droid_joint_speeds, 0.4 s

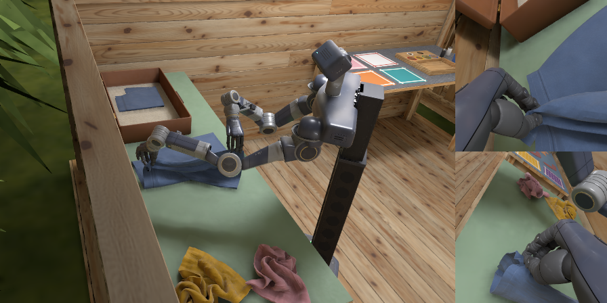R joints 1 51 -35 84 82 -105 -53, 378 67 147, -14 16 -98, -47 86 20, 0, tips 18 51 120, 22 60 127, 5 51 124, -13 48 121, -28 50 110. L joints 23 75 -42 30 65 -69 -42, 722 258 97, 0 0 -100, -81 58 0, 0, tips 16 -35 125, 21 -50 126, 6 -50 126, -12 -47 121, -28 -84 110. Torso joints 525. Base. Camera 52 1506 1165, 21 -79 -58, -95 -31 9

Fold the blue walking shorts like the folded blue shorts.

[0.00, 0.00, 0.00, 0.00, 0.00, 0.00, -0.01, 1.00, 0.000, 0.000, 0.000, 0.000, 0.000, 0.000, 0.000, 0.000, 0.000, 0.000, 0.000, 0.000, 0.000, 0.000, 0.000, 0.04, -0.03, 0.00, 0.07, -0.01, -0.02, 0.01, 1.00, 0.000, 0.000, 0.000, 0.000, 0.000, 0.000, 0.000, 0.000, 0.000, 0.000, 0.000, 0.000, 0.000, 0.000, 0.000, 0.000, 0.009, -0.011, 0.001]
